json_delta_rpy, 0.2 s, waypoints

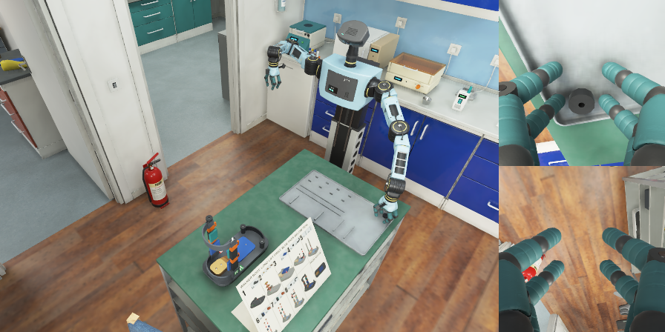R 252 -400 294, 0 0 -100, 26 97 0, 37, tips 19 -27 132, 19 27 131, -19 27 131, -19 -27 131. L 505 569 20, 0 0 -100, -26 -96 0, 35, tips 19 26 131, 19 -26 131, -19 -25 131, -19 26 131. Base. Camera 1722 813 1314, -53 -52 -67, -69 72 -1

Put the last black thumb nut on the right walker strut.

{"right": {"position": {"x": 0.2, "y": 0.1, "z": 0.0}, "index": {"index_x": 0.0, "index_y": 0.1, "index_z": -0.1}, "middle": {"middle_x": 0.0, "middle_y": 0.1, "middle_z": -0.1}, "ring": {"ring_x": 0.0, "ring_y": -0.1, "ring_z": -0.1}}, "left": {"position": {"x": -0.1, "y": -0.9, "z": -0.2}, "rotation": {"roll": -0.1, "pitch": 0.1, "yaw": 0.0}, "grip": 0.23, "thumb": {"thumb_x": 0.0, "thumb_y": -5.0, "thumb_z": 0.0}, "index": {"index_x": 0.0, "index_y": 5.0, "index_z": 0.0}, "middle": {"middle_x": 0.0, "middle_y": 5.0, "middle_z": 0.0}, "ring": {"ring_x": 0.0, "ring_y": -6.0, "ring_z": 0.0}}, "base": {"forward": 0.0, "left": 0.1, "turn_left": 0.0}}
